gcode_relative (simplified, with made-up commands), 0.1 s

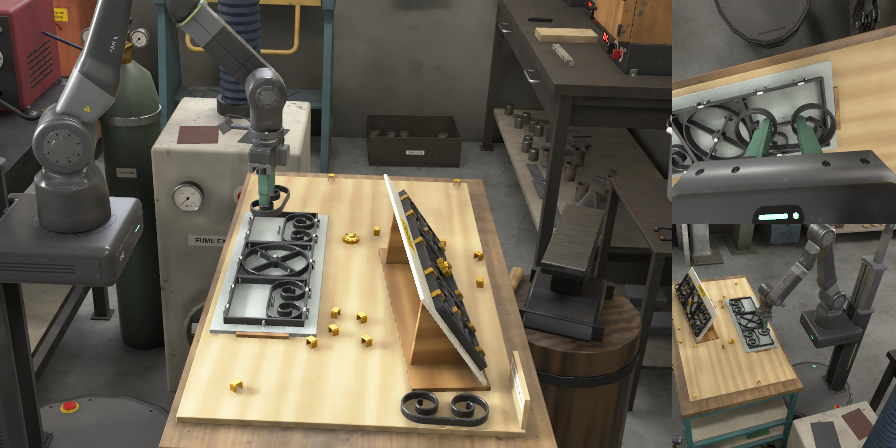R 457 18 101, 0 0 -100, 14 99 0, 32. Base. Camera 641 -1632 858, -2 90 -44, 100 4 3

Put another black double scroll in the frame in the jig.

G91 G1 X-2.1 Y0.0 Z-12.7 A0.0 B0.0 C2.1 S20.2
